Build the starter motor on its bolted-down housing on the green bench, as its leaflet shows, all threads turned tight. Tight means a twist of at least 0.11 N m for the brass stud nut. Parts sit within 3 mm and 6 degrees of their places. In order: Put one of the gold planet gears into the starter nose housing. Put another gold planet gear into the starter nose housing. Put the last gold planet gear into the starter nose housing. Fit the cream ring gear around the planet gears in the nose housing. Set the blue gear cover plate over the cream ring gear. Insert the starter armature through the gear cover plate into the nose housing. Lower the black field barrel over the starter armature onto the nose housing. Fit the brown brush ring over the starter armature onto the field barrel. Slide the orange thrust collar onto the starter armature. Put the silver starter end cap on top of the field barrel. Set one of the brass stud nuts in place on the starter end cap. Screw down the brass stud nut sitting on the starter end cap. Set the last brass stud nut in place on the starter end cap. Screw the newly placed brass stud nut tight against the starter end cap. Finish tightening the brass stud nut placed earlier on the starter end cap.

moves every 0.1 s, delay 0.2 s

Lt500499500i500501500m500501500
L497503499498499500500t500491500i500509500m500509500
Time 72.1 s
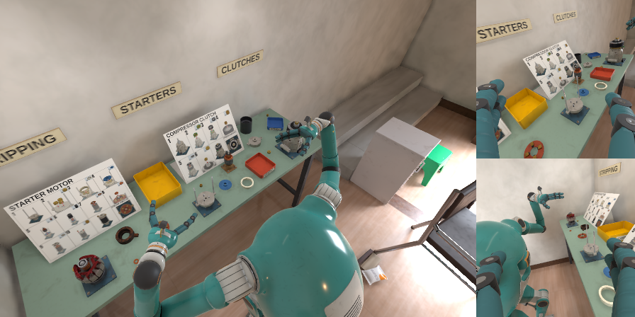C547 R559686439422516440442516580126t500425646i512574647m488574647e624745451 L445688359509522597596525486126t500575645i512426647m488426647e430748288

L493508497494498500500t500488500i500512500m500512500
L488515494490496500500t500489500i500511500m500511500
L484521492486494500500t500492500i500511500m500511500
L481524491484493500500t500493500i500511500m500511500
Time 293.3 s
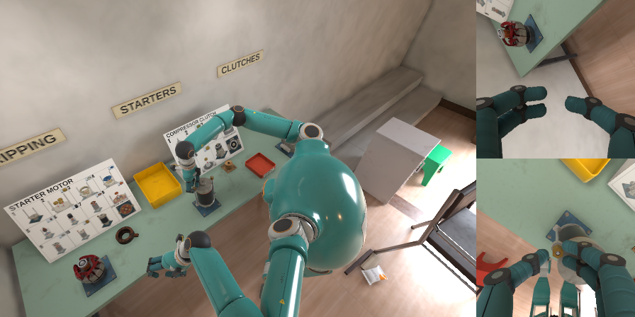C547 R453721408500600499495501600016t500483645i512516646m488516647e501666465 L438710312440579490579561500020t500519630i512482631m488482631e518648259

R502500501500446500500
R501500502500446500500
R500500501500446500500
R500500501500445500500
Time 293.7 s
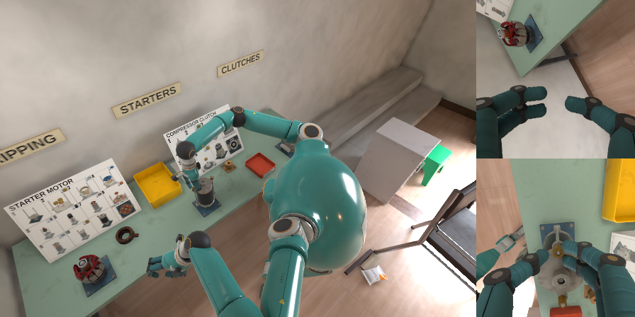C547 R453721409500600499423501564016t500483645i512516646m488516647e501667466 L438710312440579490579561500020t500519630i512482631m488482631e518648259

R500500501500445500500
R500501501499454500500
R500502501499468500500
R500502501500482500500
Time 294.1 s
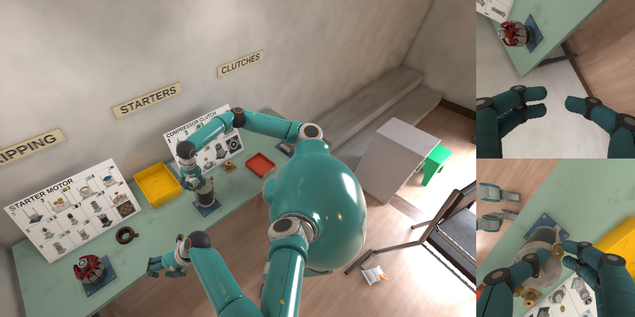C547 R453722409500600499400500492016t500483645i512516646m488516647e501668467 L438710312440579490579561500020t500519630i512482631m488482631e518648259

hold
hold
R500500500500500500500
hold
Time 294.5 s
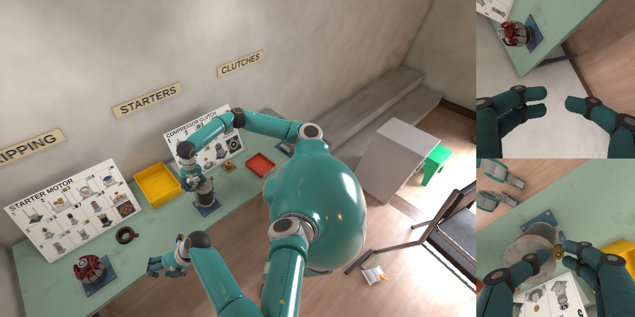C547 R453722409500600499403500476016t500483645i512516646m488516647e501669467 L438710312440579490579561500020t500519630i512482631m488482631e518648259

hold
R500501500500497500500
R500501499500495500500t500504500i500496500m500495500
Rt500505500m500494500
R500500500500499500500t500505500i500496500
Rt500505500i500496500m500494499
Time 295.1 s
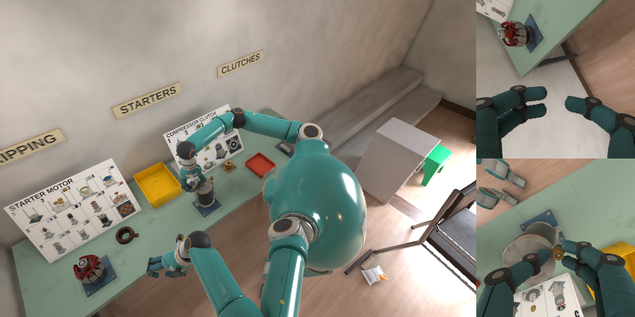C547 R453722409500600499404500471009t500486645i512513646m488512647e501669467 L438710312440579490579561500020t500519630i512482631m488482631e518648259

Rt500505500i500496500m500493499
Rt500501500i500495500
Rt500502499i500499500m500498499
Rt500508497i500495498m500494497
Rt500514493i500491495m500489494
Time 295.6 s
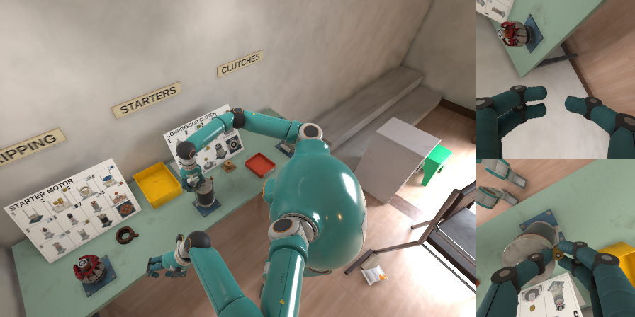C547 R453722409500600499404500471003t500490646i512510647m488509647e501669467 L438710312440579490580561500020t500519630i512482631m488482631e518648259

Rt500518491i500488494m500486493
hold
Rt500511495i500492497m500491496
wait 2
R500499500500504500500
R500499499500522500500
R500500498500542500500e501494499
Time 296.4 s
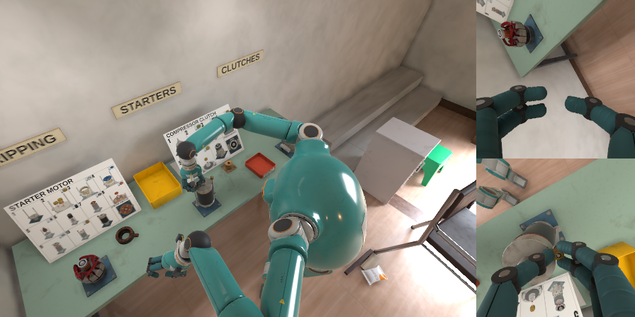C547 R454722409500600499404500473002t500491645i512510646m488509646e501669467 L438710312440579490579561500020t500519630i512482631m488482631e518648259

R500500498500551500500
R500499499500553500500t500513494i500491496m500489496
R499499499500553500500t500515493i500490496m500488495
R499499499500553500500t500516492i500488495m500486494
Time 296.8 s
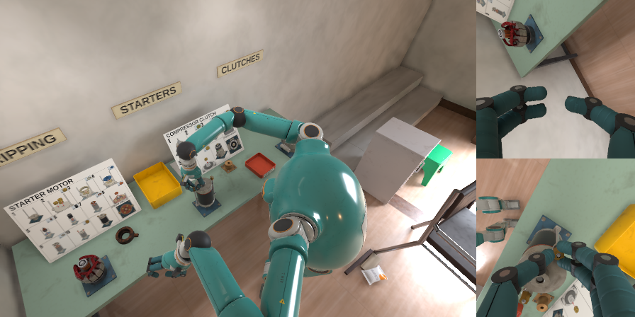C547 R454722409500600499409501542001t500491645i512510646m488509646e501667466 L438710312440579490579561500020t500519630i512482631m488482631e518648259

R499499499500553500500
R499499500500554500500
R499499500500554500500m500487494
R499499500500553500500
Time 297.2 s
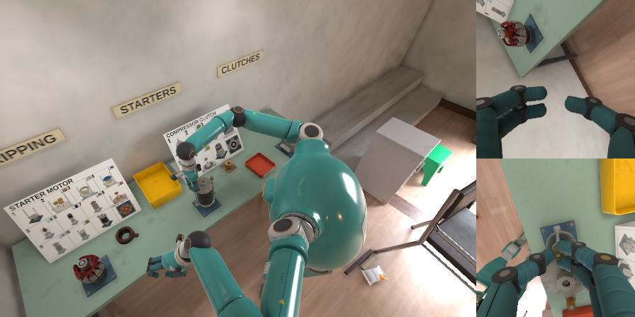C547 R453723408500600499468501595001t500491645i512509646m488508646e501666466 L438710312440579490580561500020t500519630i512482631m488482631e518648259

R499499500500553500500
R499499501500553500500
R499499501500553500500
R500499501500554499500
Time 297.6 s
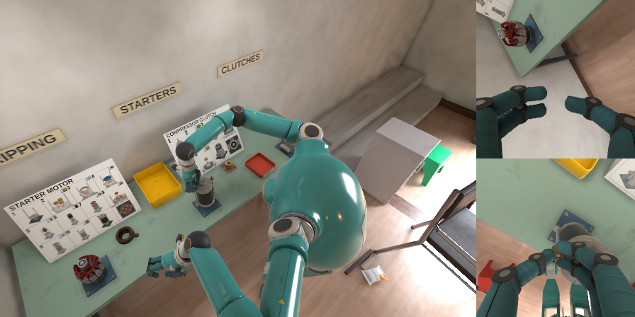C547 R452723408500600499546501589001t500491645i512509646m488508646e501665465 L438710312440579490579561500020t500519630i512482631m488482631e518648259

R500499501500553499500e501492499
R500499501500553500500
R501499501500553500500
R501499501500553500500
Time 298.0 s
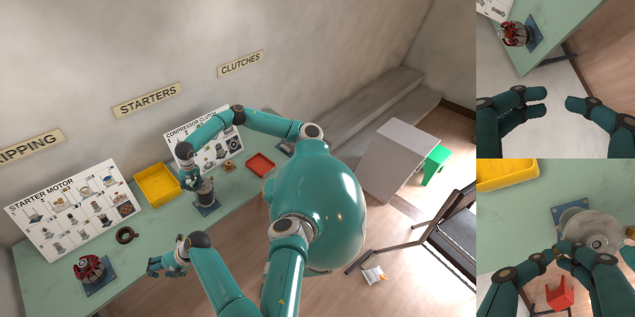C547 R452723409500600499596500528001t500491645i512509646m488508646e502663465 L438710312440579490580561500020t500519630i512482631m488482631e518648259

R501499501500553500500
R502499501500553500500
R502499501500553499500
R502498500500553499500
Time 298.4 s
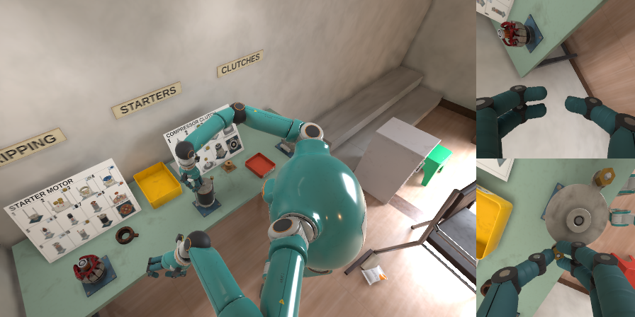C547 R452723409500600499587500450001t500490645i512509646m488508646e502661465 L438710312440579490580561500020t500519630i512482631m488482631e518648259

R502498500500554500500
R502499500500553500500
R502498499500553500500
R502498499500550500500
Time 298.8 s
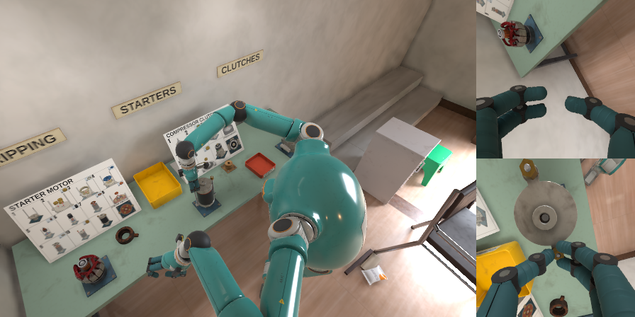C547 R452723410500600499524499403001t500491645i512509646m488508646e503658465 L438710312440579490580561500020t500519630i512482631m488482631e518648259

R501498499500531500500
hold
hold
hold
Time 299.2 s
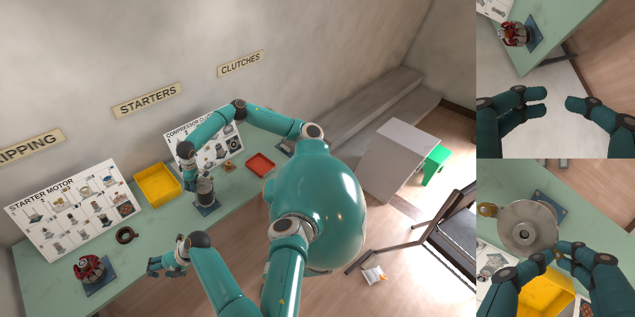C547 R453723410500600499477500403001t500491645i512509646m488508646e503657465 L438710312440579490580561500020t500519630i512482631m488482631e518648259

Rt500508496i500494497m500494497
Rt500501500i500499500m500500501
Rt500499500i500502500m500502500
Rt500498500i500503500m500503500
Rt500497499i500504499m500504499
R501500500500501500500t500496499i500505500m500506499
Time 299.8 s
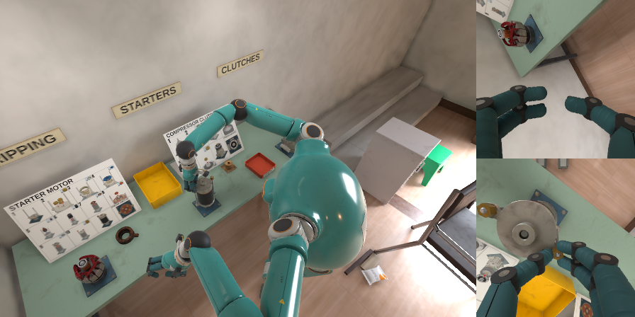C547 R453722410500600499477499403005t500488646i512510646m488510647e503656465 L438710312440579490579561500020t500519630i512482631m488482631e518648259

Rt500496500m500505500
R500500501500500500500
Rt500499500
hold
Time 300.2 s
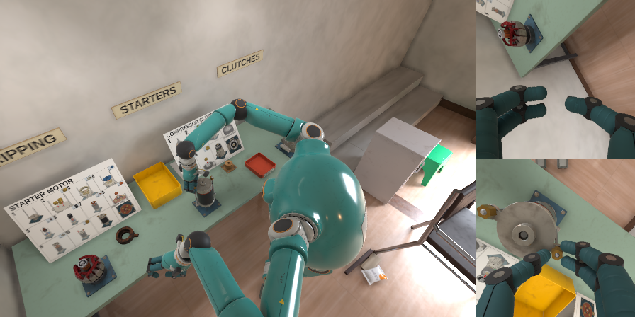C547 R453722410500600499477499403015t500483645i512515646m488516646e503656465 L438710312440579490580561500020t500519630i512482631m488482631e518648259

R500500500500496500500
R500498500500488500500
R499498500500475500500
R499499500500459500500
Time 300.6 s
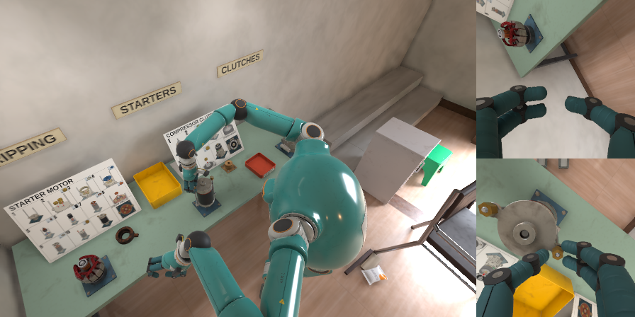C547 R453722410500600499485499401015t500483645i512515646m488516647e503656465 L438710312440579490580561500020t500519630i512482631m488482631e518648259

R499500500500449500500
R499500500500446500500
R499500499500446500500
R499500499500446500500
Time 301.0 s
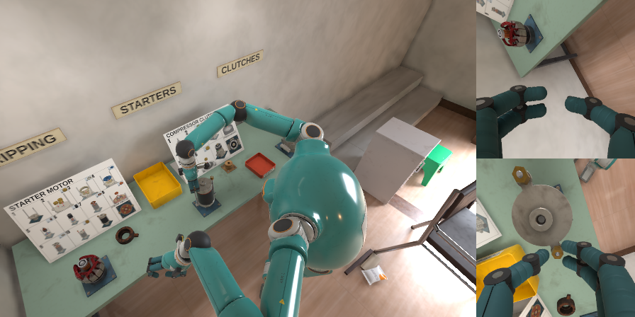C547 R452721410500600499553499415016t500483645i512516646m488516647e502659466 L438710312440579490580561500020t500519630i512482631m488482631e518648259

R499500498500446500500
R499500498500445500500
R500500499500445500500
R501500499500446501500
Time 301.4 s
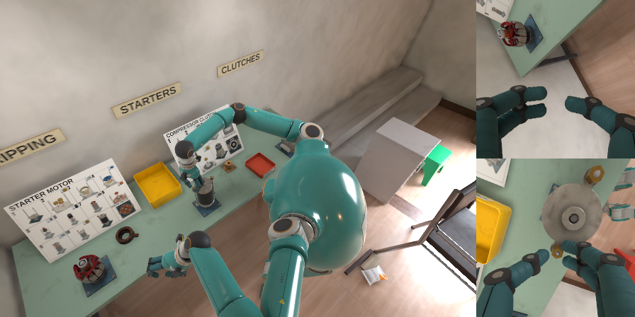C547 R452721409501600499598499481016t500483645i512516646m488516647e502662465 L438710312440579490579561500020t500519630i512482631m488482631e518648259

R501500499500446501500
R501500499500445500500
R501500499500445500500
R501500499500446500500
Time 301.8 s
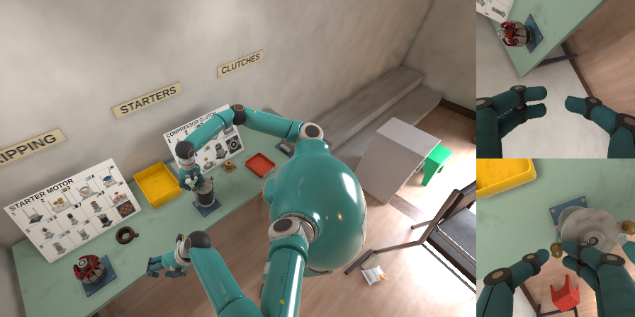C547 R452721409500600499580501559016t500483645i512516646m488516647e501664465 L438710312440579490579561500020t500519630i512482631m488482631e518648259

R501500499500446500500
R501500499500445500500
R501500500500445500500
R501500500500446500500
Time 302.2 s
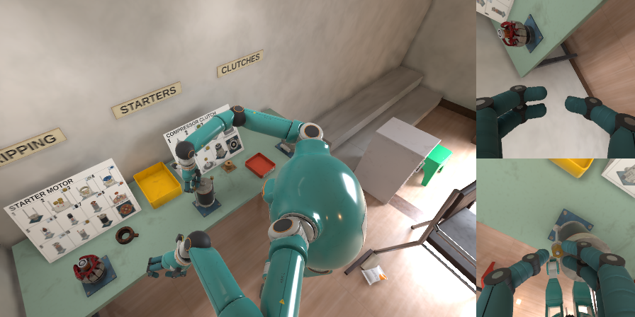C547 R453721408500600499511501599016t500483645i512516646m488516647e501666465 L438710312440579490579561500020t500519630i512482631m488482631e518648259

R501500501500446500500
R502500501500445500500
R501500501500445500500
R500500501500446500500
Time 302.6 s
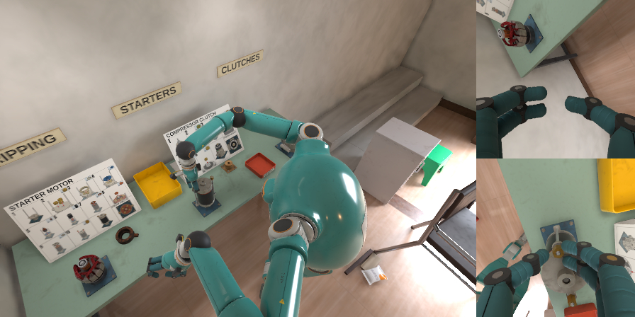C547 R453721408500600499434501575016t500483645i512516646m488516647e501667466 L438710312440579490579561500020t500519630i512482631m488482631e518648259

R500500502500446500500
R501500502500445500500
R501501501500453500500
R500503500500468500500
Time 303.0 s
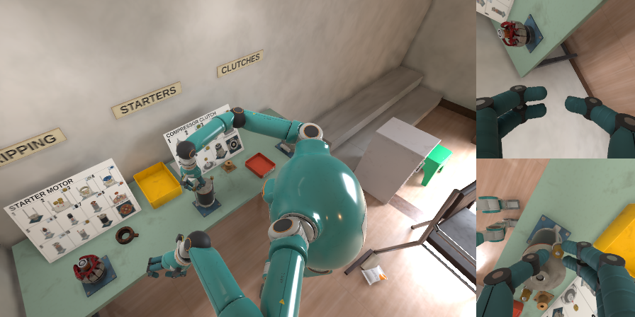C547 R454721409500600499400500503016t500483645i512516646m488516647e501668467 L438710312440579490580561500020t500519630i512482631m488482631e518648259

R499503500500483500500
R500501500500493500500
R500500500
hold
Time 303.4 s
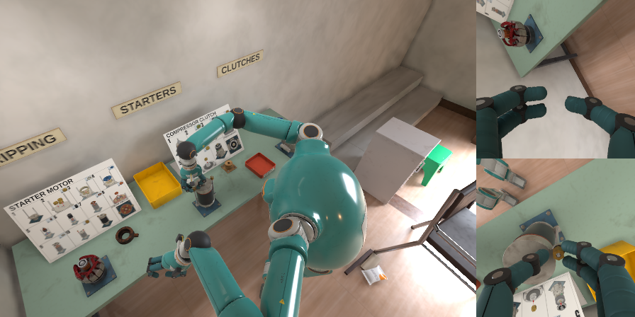C547 R454722409500600499404500471016t500483645i512516646m488516647e501669467 L438710312440579490580561500020t500519630i512482631m488482631e518648259

hold
R500501500
R500501500500499500500t500504500i500497500m500496500
Ri500496500m500495500
Rt500504500i500496500m500495500
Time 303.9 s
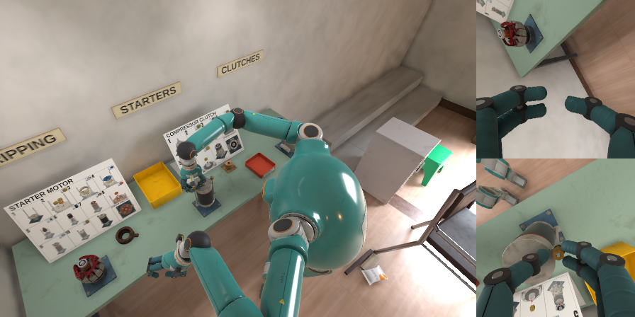C547 R454723409500600499404500470014t500484645i512515646m488516647e501670467 L438710312440579490579561500020t500519630i512482631m488482631e518648259

Rt500505500i500496500m500495500
Ri500496500m500499500
R500500500t500505500i500495500
Rt500499500i500495500
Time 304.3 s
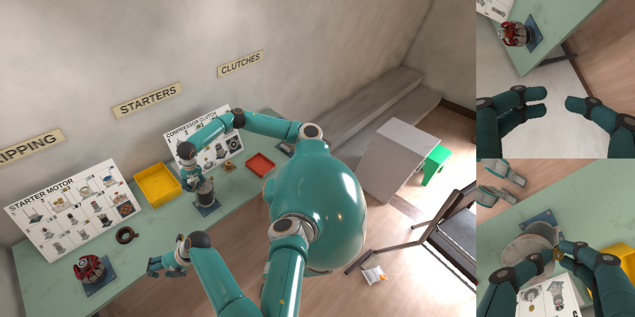C547 R454723409500600499405500470005t500489646i512511647m488512647e501669467 L438710312440579490579561500020t500519630i512482631m488482631e518648259

Ri500494500
Rt500504499i500497499m500497499
Rt500512495i500493496m500492497
Rt500515494i500491495m500490496
hold
Ri500491496
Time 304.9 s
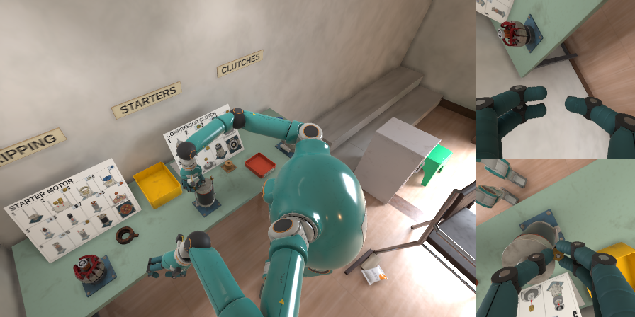C547 R454723409500600499405500470002t500491645i512509647m488511646e501670467 L438710312440579490580561500020t500519630i512482631m488482631e518648259

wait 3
R499500500499504500500
R499500500500523500500
R500500499500543500500t500513494i500490496m500491496e500494499
R499499499500552500500t500515493i500489495m500490496
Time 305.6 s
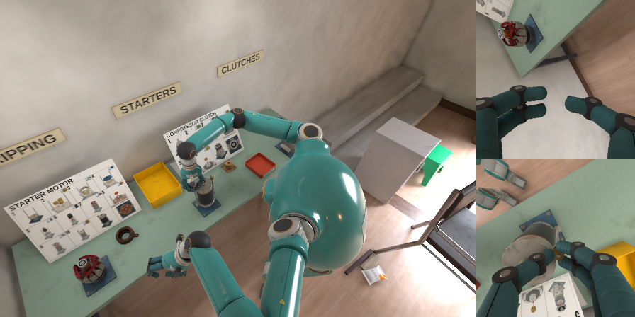C547 R454723409500600499400500493001t500491645i512508647m488510646e501670467 L438710312440579490579561500020t500519630i512482631m488482631e518648259

R499499499500554499500t500516492i500488494m500488495
R499499499500554499500t500517491i500487494
R499499500500553500500
R499499500500553500500
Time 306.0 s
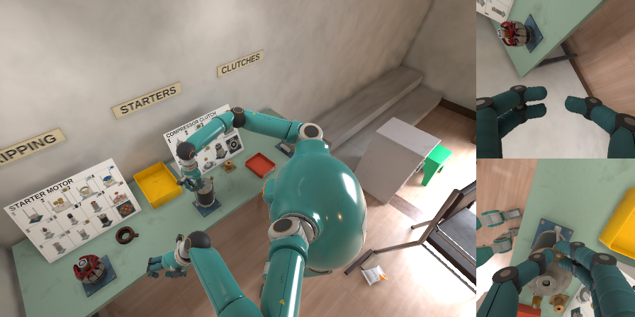C547 R453723408501600499420501560001t500491645i512508646m488510646e501668466 L438710312440579490580561500020t500519630i512482631m488482631e518648259

R499499500501554500500
R499499500501554500500
R499499501500554500500
R499499501500554500500
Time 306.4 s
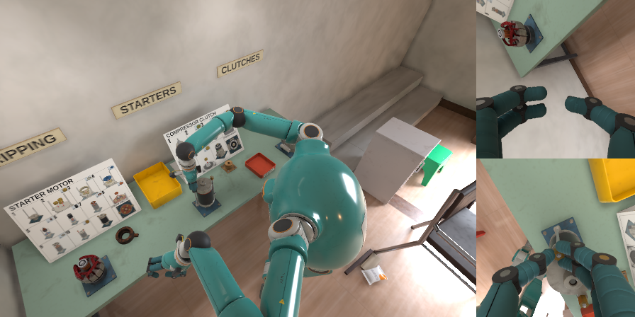C547 R453723408500600499488501599001t500491645i512508646m488510646e501666465 L438710312440579490579561500020t500519630i512482631m488482631e518648259

R499499501500554500500
R500499502500554500500
R500499502500554499500
R500499501500553499500e501492499
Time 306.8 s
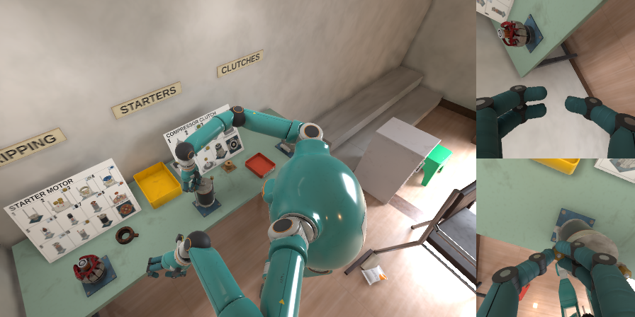C547 R452723408500600499564501577001t500491645i512508646m488510646e501665465 L438710312440579490579561500020t500519630i512482631m488482631e518648259

R501499501500553500500
R501499501501553500500
R501499501500554499500
R502499501500554500500
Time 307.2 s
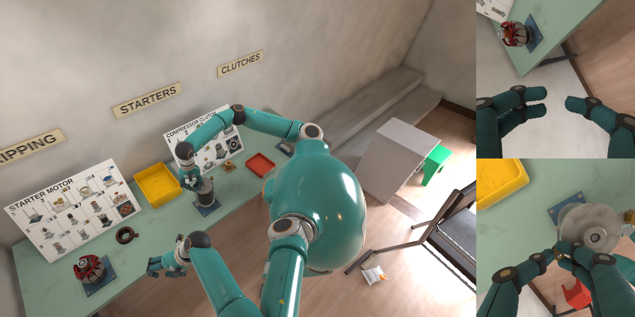C547 R452723409500600499600500506001t500491645i512508646m488510646e501663465 L438710312440579490580561500020t500519630i512482631m488482631e518648259

R502499501500553500500
R502499500500553499500
R502498500500554499500
R502498500500554500500
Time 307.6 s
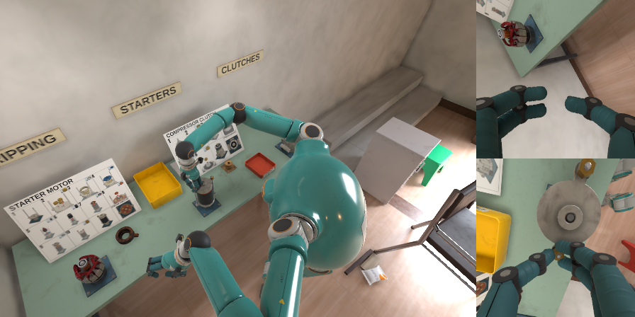C547 R452723410501600499566499425001t500491645i512508646m488510646e502661465 L438710312440579490580561500020t500519630i512482631m488482631e518648259

R502498499500553500500
R502498499500553500500
R501498499500550500500
R501498499500531500500
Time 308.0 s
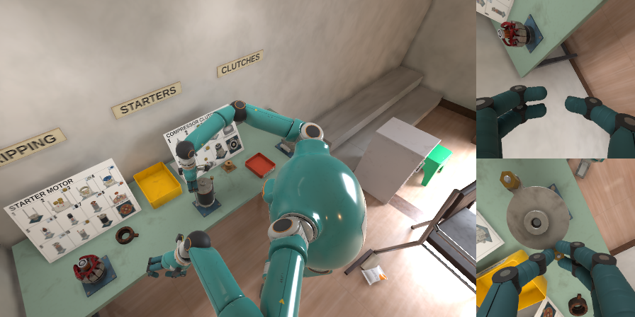C547 R453723410500600499501499400001t500491645i512508646m488510646e503658466 L438710312440579490580561500020t500519630i512482631m488482631e518648259

R500498499500511500500
R500498499500502500500
hold
hold
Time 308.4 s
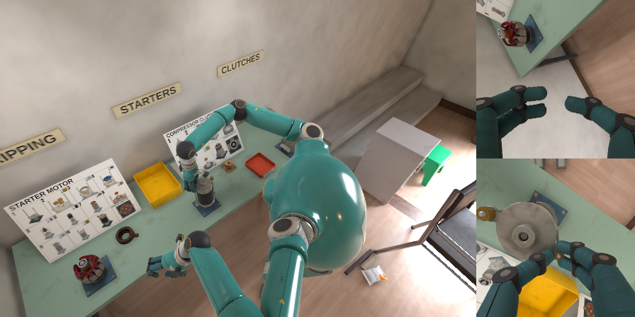C547 R453723410501600499473499404001t500491645i512508646m488510646e503657465 L438710312440579490580561500020t500519630i512482631m488482631e518648259

Rt500513494i500491496m500491497
Rt500504498i500497499m500497499
Rt500499500i500501500m500501500
Rt500498500i500502500m500502500
Rt500498500i500503500m500503500
Rt500497499i500504499m500504499
Rt500495499i500506499m500506499
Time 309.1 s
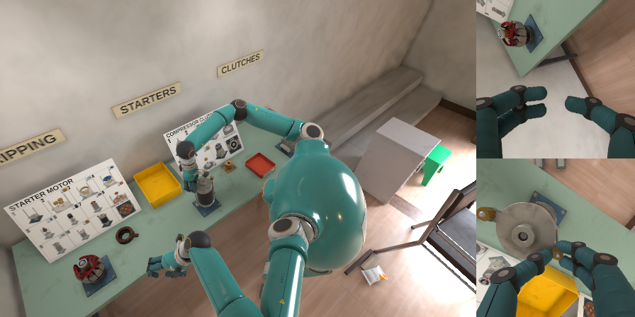C547 R453722410500600499473499404007t500487646i512510647m488512647e503657465 L438710312440579490579561500020t500519630i512482631m488482631e518648259

Ri500505500m500504500
Rm500501500
Rm500499501
hold
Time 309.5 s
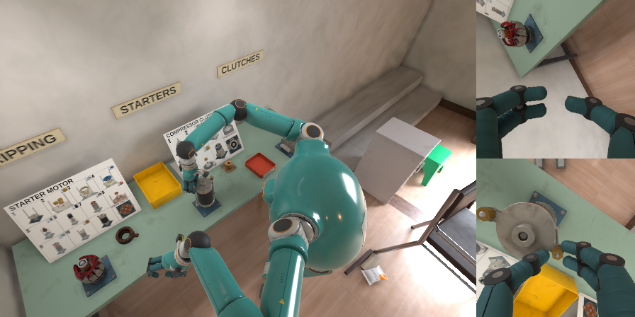C547 R453722410500600499473499404016t500482645i512516646m488516647e503657465 L438710312440579490580561500020t500519630i512482631m488482631e518648259

hold
R500500500500499500500
R499498500500492500500
R499496500500483500500
R499497500500467500500
R499499500500453500500
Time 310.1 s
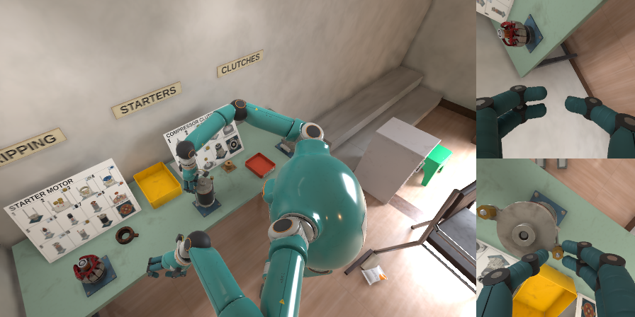C547 R453722410500600499482499402016t500482645i512516646m488516647e503657465 L438710312440579490580561500020t500519630i512482631m488482631e518648259

R499500500500447500500
R499500499500446500500
R499500499500446500500
R499500499499445500500
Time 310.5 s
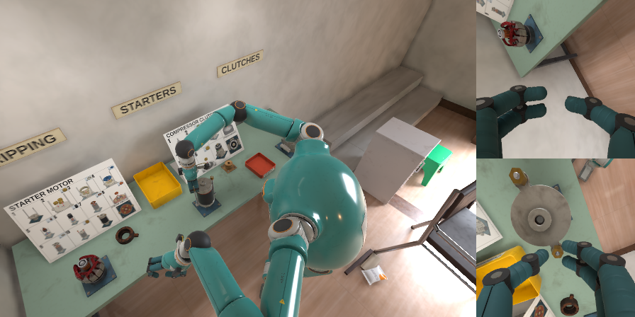C547 R452721410500600499549499413016t500482645i512516646m488516647e502660465 L438710312440579490580561500020t500519630i512482631m488482631e518648259

R499500499500445500500
R500500499500446500500
R500500498500446500500
R500500498500445501500
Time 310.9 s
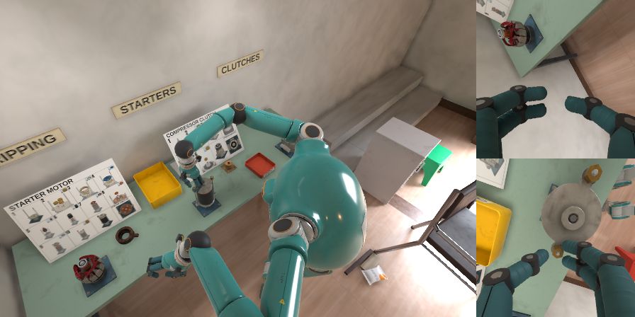C547 R452721409501600499599499487016t500482645i512516646m488516647e502662465 L438710312440579490579561500020t500519630i512482631m488482631e518648259

R501500499499445501500
R501500500500446500500
R501500499500446500500
R501500498500445500500
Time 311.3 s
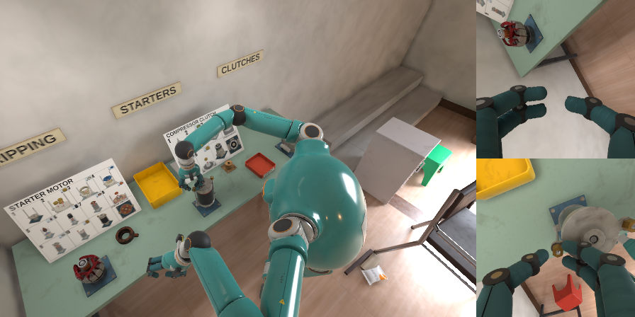C547 R452721409500600499583501556016t500482645i512516646m488516647e501665465 L438710312440579490579561500020t500519630i512482631m488482631e518648259

R502501500500445500500
R502500500500446500500
R501500500500446500500
R501500500500446500500
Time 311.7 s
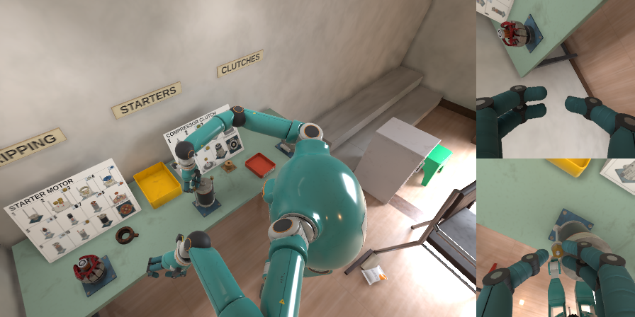C547 R453722408500600499514501599016t500482645i512516646m488516647e501666465 L438710312440579490580561500020t500519630i512482631m488482631e518648259

R501500501499446500500
R501500501499445500500
R501500501500445500500
R501500501500445500500
